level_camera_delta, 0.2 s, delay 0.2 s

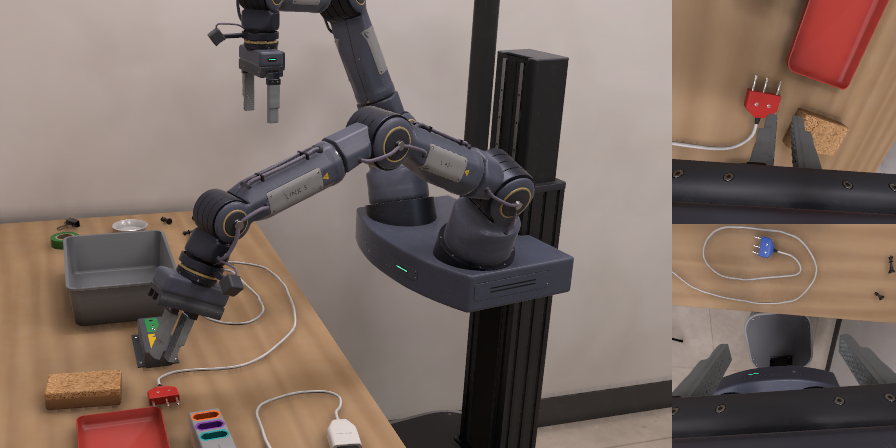R -137 364 1712, 0 100 0, -45 0 89, 110. L -241 629 1210, -37 90 -24, -75 -44 -49, 14. Camera 710, 1 33 94, 100 -3 0

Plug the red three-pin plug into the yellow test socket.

R500500500 L491511496497492502500
